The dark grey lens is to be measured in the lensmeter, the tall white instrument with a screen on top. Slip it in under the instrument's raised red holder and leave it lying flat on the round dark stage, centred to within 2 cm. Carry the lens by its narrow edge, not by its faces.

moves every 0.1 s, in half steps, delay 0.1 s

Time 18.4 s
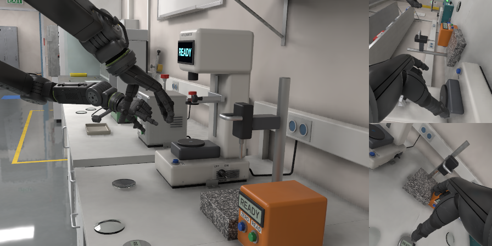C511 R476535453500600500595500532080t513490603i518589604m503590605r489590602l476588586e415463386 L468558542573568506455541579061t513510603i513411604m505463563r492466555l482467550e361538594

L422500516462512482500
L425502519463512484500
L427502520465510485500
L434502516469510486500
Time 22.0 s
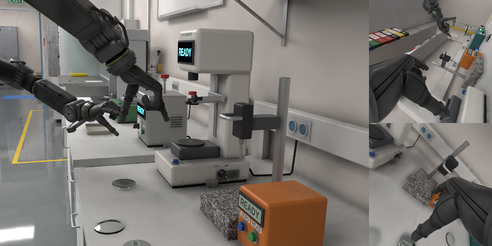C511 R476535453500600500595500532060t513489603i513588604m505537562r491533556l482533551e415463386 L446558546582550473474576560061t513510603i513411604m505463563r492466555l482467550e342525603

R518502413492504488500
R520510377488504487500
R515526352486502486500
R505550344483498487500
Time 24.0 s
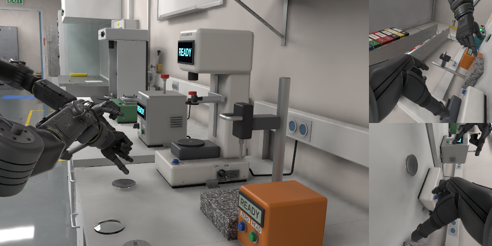C511 R460573492570571504495499600060t513489603i513588604m505537562r491533556l482533551e428540393 L445558546582550473474576560061t513510603i513411604m505463563r492466555l482467550e342525603

hold
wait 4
R497498497
hold
hold
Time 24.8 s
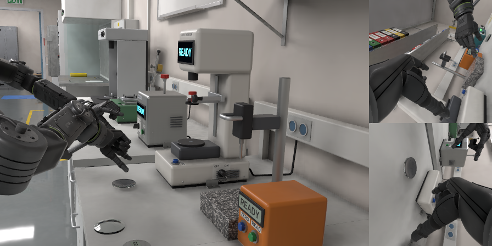C511 R460573493570571505494499600060t513489603i513588604m505537562r491533556l482533551e428540393 L446558546582550473474576560061t513510603i513411604m505463563r492466555l482467550e342525603

R499498497
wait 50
R489506517
R482514538
R473522560
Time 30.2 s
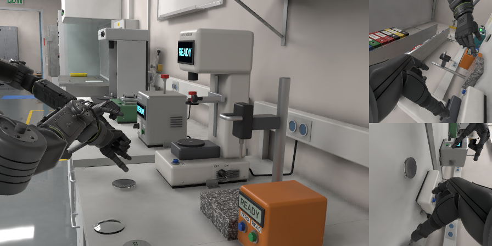C511 R459573494570571505494499600060t513489603i513588604m505537562r491533556l482533551e428542396 L445557546582550473474575560061t513510603i513411604m505463563r492466555l482467550e342525603

R470526576
R466530586
R465536589
R470544587501498498500
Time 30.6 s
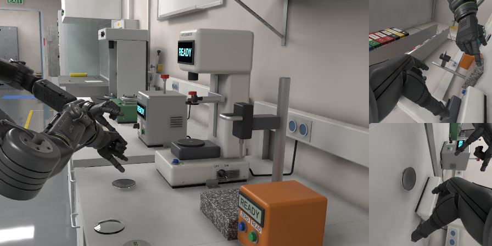C511 R455577505570571505495499600060t513489603i513588604m505537562r491533556l482533551e429548406 L446558546582550473474575560061t513510603i513411604m505463563r492466555l482467550e342525603

R476554581
R490564560
R501568537
R504564517
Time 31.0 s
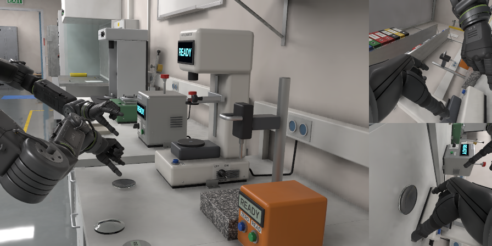C511 R452586519571571505494499600060t513489603i513588604m505537562r491533556l482533551e428555420 L445558546582550473474576560061t513510603i513411604m505463563r492466555l482467550e342525603

R502554505
R501538498500500500500e492508504
R501524498
R499512497
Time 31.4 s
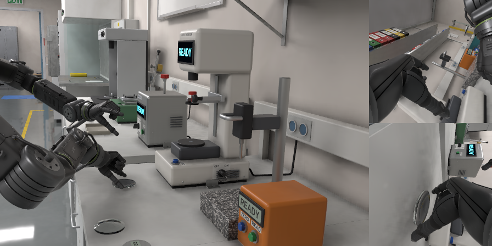C511 R452596522571571505494499600060t513489603i513588604m505537562r491533556l482533551e425559422 L445557546582550473474576560061t513510603i513411604m505463563r492466555l482467550e342525603

hold
hold
hold
hold
hold
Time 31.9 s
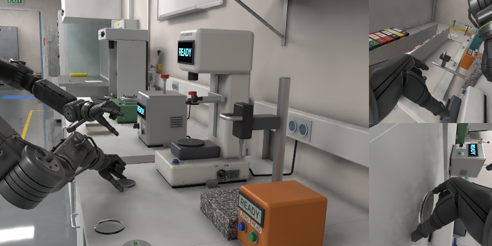C511 R452597522571571505494499600060t513489603i513588604m505537562r491533556l482533551e425559422 L445558546582550473474576560061t513510603i513411604m505463563r492466555l482467550e342525603

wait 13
Rt500504501i500496501
Rt500505501i500495501
Rt500505501i500495501
Rt500507500i500499499
Ri500501499
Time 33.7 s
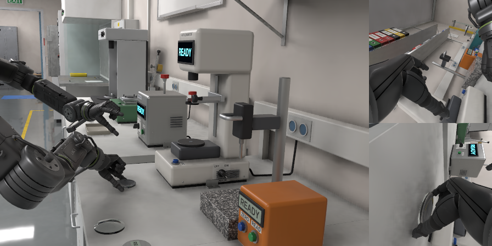C511 R452597522571571505494499600051t513494604i513579607m505537562r491533556l482533551e425559422 L445558546582550473474576560061t513510603i513411604m505463563r492466555l482467550e342525603

Rt500501500i500504499
Rt500504501i500501500m500500499r500500499l500500499
Rm500500497r500500497l501500498
Rt500506501i500499500
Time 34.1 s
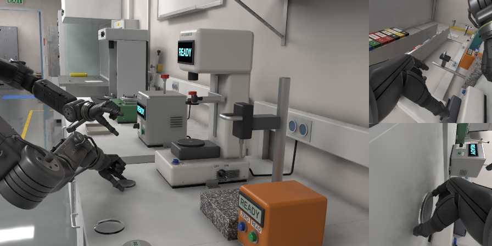C511 R452597522571571505494499600048t513497604i513579607m505537562r491533556l482533550e425559422 L445558546582550473474576560061t513510603i513411604m505463563r492466555l482467550e342525603

Ri500498500m500500497r500500497l501500498
R499496497t500503500i500497500m500500497l500500498
R499494497r500501498
R499492497t500503500i500496500l500501498
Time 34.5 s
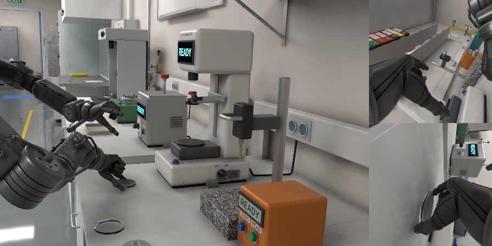C511 R452597522571571505494499600045t513500605i513580606m505537558r492533552l482533547e425559422 L445558546582550473474576560061t513510603i513411604m505463563r492466555l482467550e342525603

R499488497r500501499
R499484497t500504500r500501499
R499478497t500505500i500496500
R499476497i500495501
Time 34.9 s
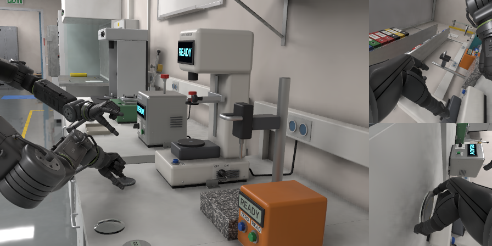C511 R452596522571571505494499600045t513500605i513579606m505537557r492534551l482534546e425558422 L445558546582550473474576560061t513510603i513411604m505463563r492466555l482467550e342525603

Ri500494501
R501490498
hold
hold
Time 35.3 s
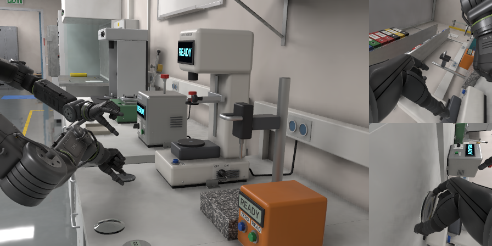C511 R452593522571571505494499600045t513500604i513579606m505537557r492535551l482534546e426557422 L445558546582550473474576560061t513510603i513411604m505463563r492466555l482467550e342525603

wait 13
Rt499505500
hold
hold
hold
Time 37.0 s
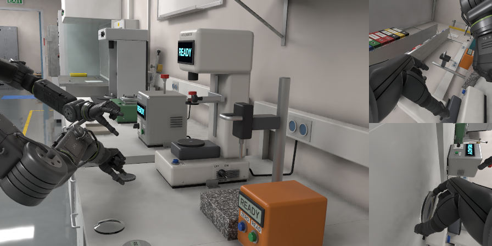C511 R452593522571571505494499600045t512500604i513579606m505537557r492535551l482534546e426557422 L445558546582550473474576560061t513510603i513411604m505463563r492466555l482467550e342525603

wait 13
Rt501505501
hold
hold
hold
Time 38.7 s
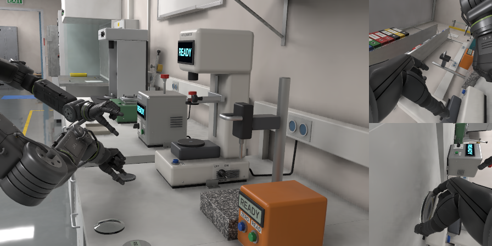C511 R452593522571571505494499600045t513500604i513579606m505537557r492535551l482534546e426557422 L445558546582550473474576560061t513510603i513411604m505463563r492466555l482467550e342525603

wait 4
R499496497503502503500
R499494497506502507500
R500490496512504515500
R502486494515508523500
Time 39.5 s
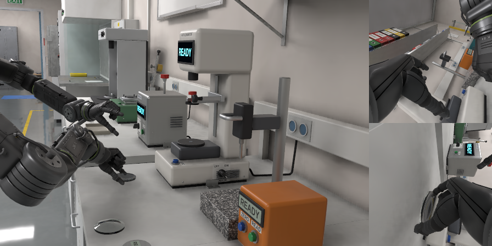C511 R452592522570572505495498600045t513500604i513579606m505537557r492535551l482534546e426557422 L445558546582550473474576560061t513510603i513411604m505463563r492466555l482467550e342525603

R502484494519510528500
R502482494524512532500
R502480494525512535500
R505480493527512536500
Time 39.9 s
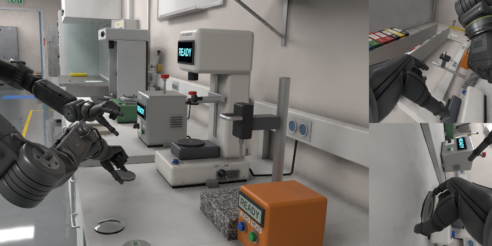C511 R452590522556582511502485599045t513500604i513579606m505537557r492535551l482534546e425557418 L445558546582550473474576560061t513510603i513411604m505463563r492466555l482467550e342525603

R505480493525512537500
R505482491525512537500
R505482491525512537500
R505484491527512536500
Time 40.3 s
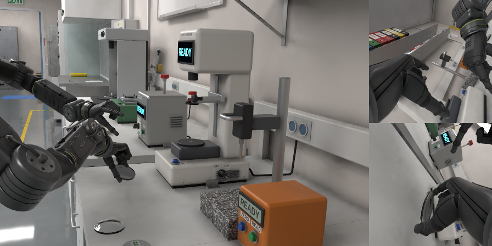C511 R453588521541589519512474596045t513500604i513579606m505537557r492535551l482534546e425557416 L445558546582550473474576560061t513510603i513411604m505463563r492466555l482467550e342525603

R504484489527512536500
R505484487525512535500
R505484487525512537500
R505486487525512537500
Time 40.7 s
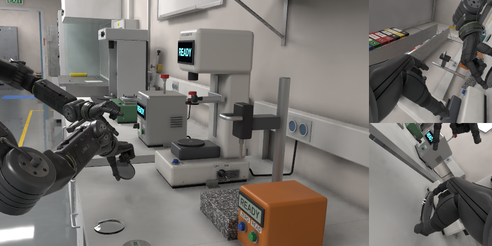C511 R453585520523592531526464590045t513500604i513579606m505537557r492535551l482534546e424557412 L445558546582550473474576560061t513510603i513411604m505463563r492466555l482467550e342525603

R505488487525514537500
R505488487527514536500e493498478
R505488487527512536500e493498478
R506488485525512535500e493498478
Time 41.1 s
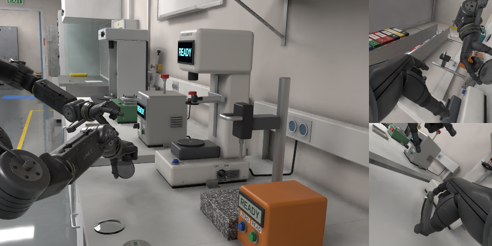C511 R454583519506590543541459581045t513500604i513579606m505537557r492535551l482534546e422558408 L445558546582550473474576560061t513510603i513411604m505463563r492466555l482467550e342525603

R504490482525512537500
R504490484525512537500
R504490482525512535500
R504490484525512535500
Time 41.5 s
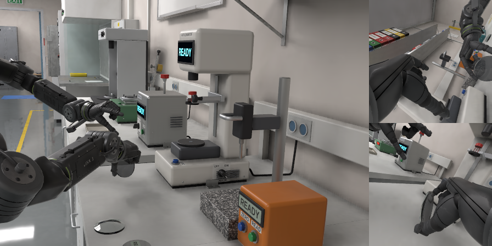C511 R454581517491582556556458571045t513500604i513579606m505537557r492535551l482534546e421557405 L445558546582550473474576560061t513510603i513411604m505463563r492466555l482467550e342525603

R504492484525514535500 L498500493
R504492484527514538500 L500502489
R504492484527512538500 L501504479
R504492484527512538500 L502506471
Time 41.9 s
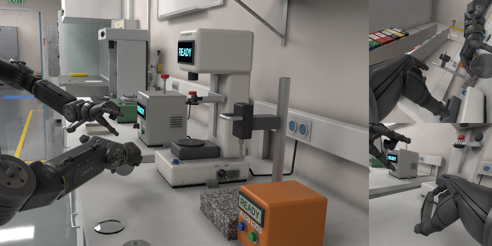C511 R455579515479570569569461560045t513500604i513579606m505537557r492535551l482534546e419558401 L446558546582550473474575560061t513510603i513411604m505463563r492466555l482467550e342525603

R504492484525512535500 L502508460
R502494484525512535500 L502508454
R501494485525512535500 L504510450
R501492485525512537500 L503512446
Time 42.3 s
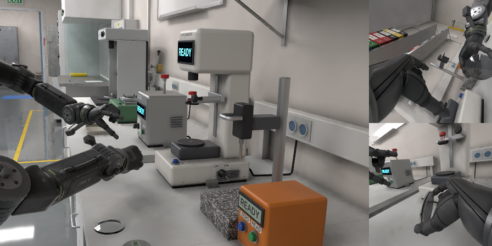C511 R455578513471553580581469550045t513500604i513579606m505537557r492535551l482534546e418557398 L446559540583550473474575560061t513510603i513411604m505463563r492466555l482467550e344529602

R501492485525512537500 L504512444
R500490487525512537500 L504512444
R499490491525514535500 L503510446
R498490495525514535500 L504510448
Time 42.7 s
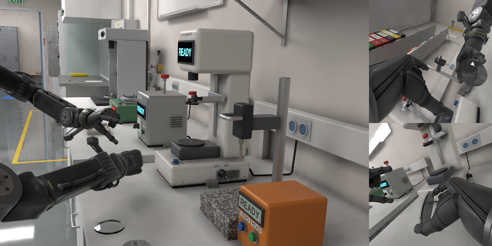C511 R456576511468533588590481540045t513500604i513579606m505537557r492535551l482534546e414560397 L447561531582550473474575560061t513510603i513411604m505463563r492466555l482467550e347537598

R496490499525512535500 L502508454e513542475
R495492502522510532500 L502508460
R494494504517508523500 L500506470
R496496505512506515500 L499504478
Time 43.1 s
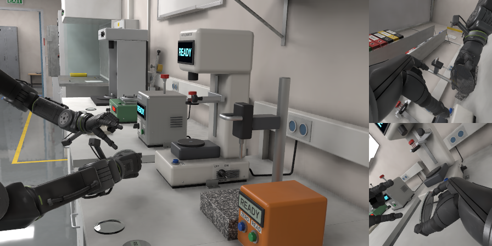C511 R456574510470512594595496531045t513500604i513579606m505537557r492535551l482534546e407566399 L448563523582550473474576560061t513510603i513411604m505463563r492466555l482467550e349546593

hold
R497498501503502503500 L498500493
hold
hold
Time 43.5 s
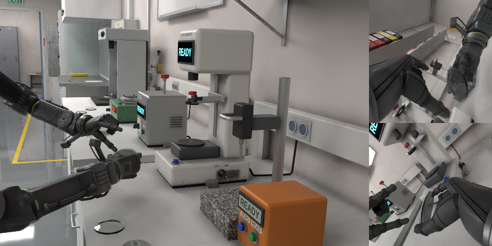C511 R456573511471507596596500529045t513500604i513579606m505537557r492535551l482534546e406567400 L449564521582550473474576560061t513510603i513411604m505463563r492466555l482467550e349547593

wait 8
Rt499505500
hold
hold
hold
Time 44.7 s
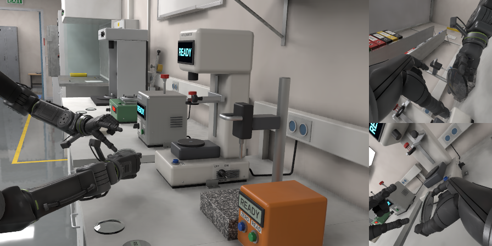C511 R456573511471507596596500529045t512500604i513579606m505537557r492535551l482534546e406567400 L449564521582550473474576560061t513510603i513411604m505463563r492466555l482467550e349547593

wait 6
Rt501505501
hold
hold
hold
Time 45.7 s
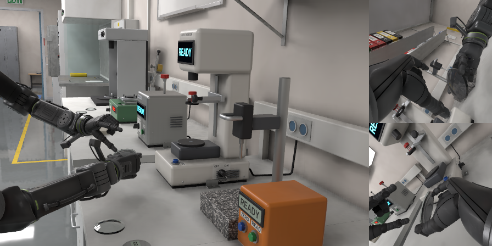C511 R456573511471507596596500529045t512500604i513579606m505537557r492535551l482534546e406567400 L449564521582550473474576560061t513510603i513411604m505463563r492466555l482467550e349547593

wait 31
L503508491
L509518482501498498500
L517532470
L522538463501498498500
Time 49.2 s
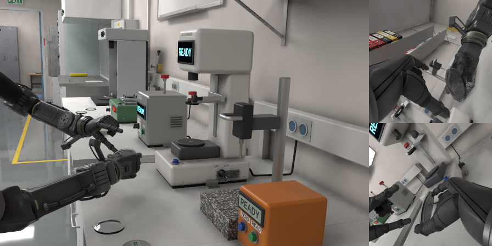C511 R456573511471507596596500529045t512500604i513579606m505537557r492535551l482534546e406567400 L450566519583549474474576560061t513510603i513411604m505463563r492466555l482467550e351550590

L520538465501498498500
L516532470
L510522478503498499500
L507514486
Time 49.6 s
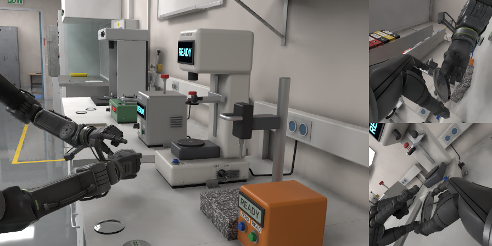C511 R456573511471507596596500529045t512500604i513579606m505537557r492535551l482534546e406567400 L453572514584549474474576560061t513510603i513411604m505463563r492466555l482467550e354554586

hold
L501502496
hold
hold
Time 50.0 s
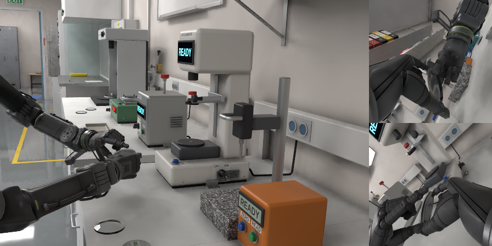C511 R456573511471507596596500529045t512500604i513579606m505537557r492535551l482534546e406567400 L454574512584549475474575561061t513510603i513411604m505463563r492466555l482467550e356556584

hold
hold
hold
hold
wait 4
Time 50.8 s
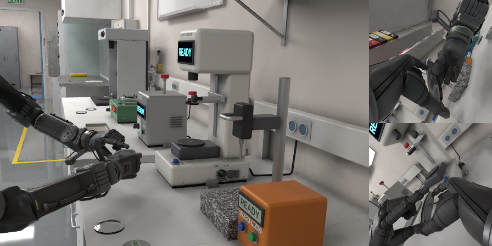C511 R456573511471507596596500529045t512500604i513579606m505537557r492535551l482534546e406567400 L454574512584549475474575561061t513510603i513411604m505463563r492466555l482467550e356556584

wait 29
Lt500492501i500509501
Lt500491501i500510501
Lt500492501i500508501
Lt500494500i500507500
Lt500495500i500502500
Lt500499500i500502500
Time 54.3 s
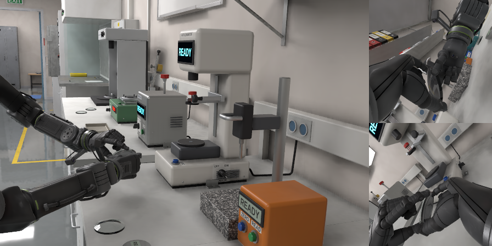C511 R456573511471507596596500529045t512500604i513578606m505537557r492535551l482534546e406567400 L454574512584549475474575561046t513500604i513420605m505463563r492466555l482467550e356556584

Lt500495501i500507501m500500499r500500499l500500499
Lt500494501i500508501m500500497r500500498l501500498
Lt500493501i501509501r500500497
Lm500500497l501500498
Lm500500497r500500498l500500498
Li500508501r500499498l500500498
Rt502506500 Lm500500498
hold
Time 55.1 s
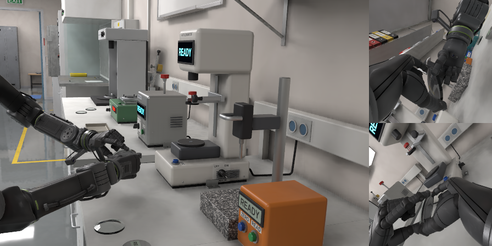C511 R456573511471507596596500529045t512500604i513579606m505537557r492535551l482534546e406567400 L454574512584549475474575561045t513500605i513422605m505463557r492466551l482467547e356556584

hold
Rt502505500i500495500
Rt501502500i500498500
Rt500499500i500501500
hold
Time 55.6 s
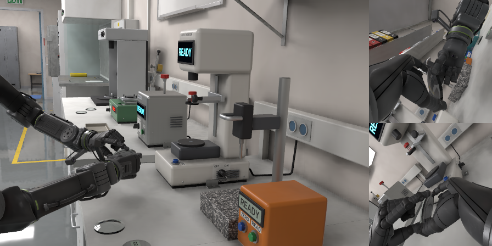C511 R456573511471507596596500529045t513500604i513579606m505537557r492535551l482534546e406567400 L454574512584549475474575561045t513500605i513421605m505463556r492466551l482467546e356556584

Rt500498500i500502500
Rt500498500i500502500
Rt500496500i500504499
Rt500491499i500506498m500500503r500500502l500500501
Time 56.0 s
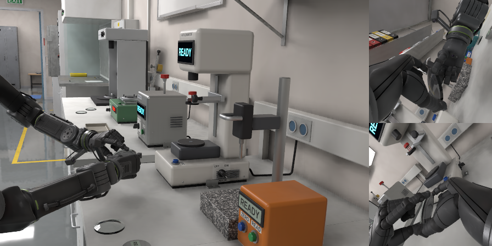C511 R456573511471507596596500529050t513497604i513582606m505537557r492535551l482534546e406567400 L454574512584549475474575561045t513500605i513422605m505463556r492466551l482467546e356556584

Ri500506498m500500504r500499503l500500502
Rm500500504l500500502
Rt500499500i500502500r500499502
Ri500501500r500500502l500500501
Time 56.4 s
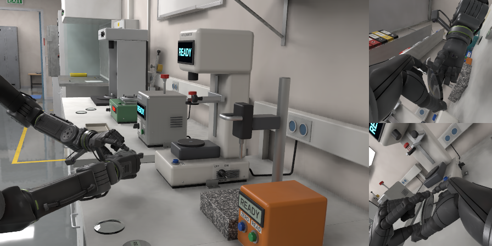C511 R456573511471507596596500529061t513489603i513588604m505537561r492534553l482534548e406567400 L454574512584549475474575561045t513500605i513422605m505463556r492466551l482467546e356556584

Rm500500501l500500501
Rl500500501
hold
R498498493
R501498485
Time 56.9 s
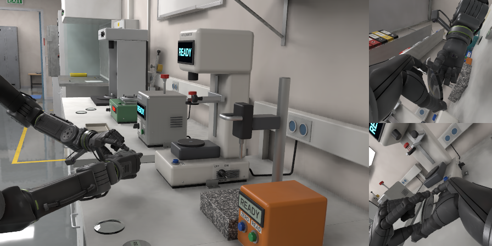C511 R456573511471507596596500529059t512489603i513586605m505537562r492534555l482534549e406567400 L454574512584549475474575561045t513500605i513422605m505463556r492466551l482467546e356556584

R504496472
R507496458
R511494442
R515494431
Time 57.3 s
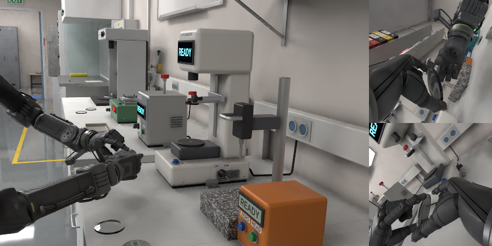C511 R457573506471507596596500529059t513489603i513586605m505537562r492534555l482534549e403567396 L454574512584549475474575561045t513500605i513422605m505463556r492466551l482467546e356556584

R516492423
R517492419e475492463
R512494438e483492472
R507496464e491496484
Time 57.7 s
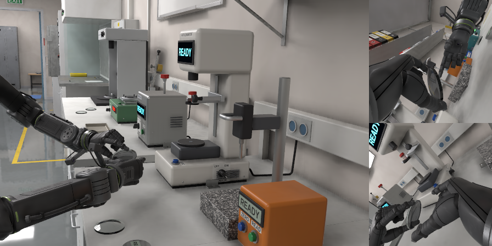C511 R460572493471507596596500529059t513489603i513586605m505537562r492534555l482534549e398566390 L454574512584549475474575561045t513500605i513422605m505463556r492466551l482467546e356556584

Re497500497
hold
hold
hold
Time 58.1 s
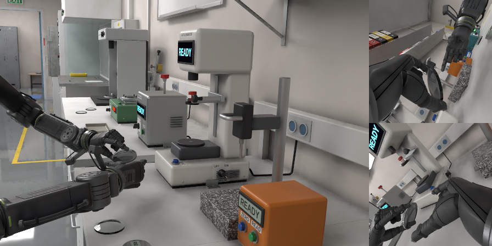C511 R461572490471507596596500529059t513489603i513586605m505537562r492534555l482534549e398566389 L454574512584549475474575561045t513500605i513422605m505463556r492466551l482467546e356556584

hold
hold
hold
R497498501
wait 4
L496498499e488518487
Le477534475
Le471542468
